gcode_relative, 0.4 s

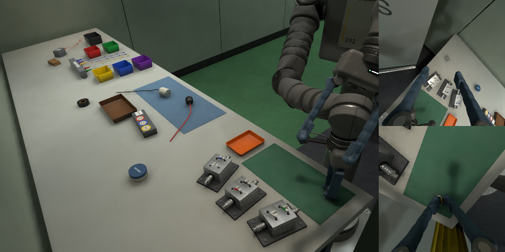R 539 143 18, 8 4 -100, -86 -51 -9, 14. L 719 168 320, 61 -6 -79, 34 -88 33, 70. Camera 1127 309 667, -48 -64 -59, -74 66 -11

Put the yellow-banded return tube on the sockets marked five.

T1 G91 G1 X9.2 Y5.5 Z-0.9 A-1.5 B2.5 C0.0 S14.0
T2 G91 G1 X0.0 Y0.1 Z0.0
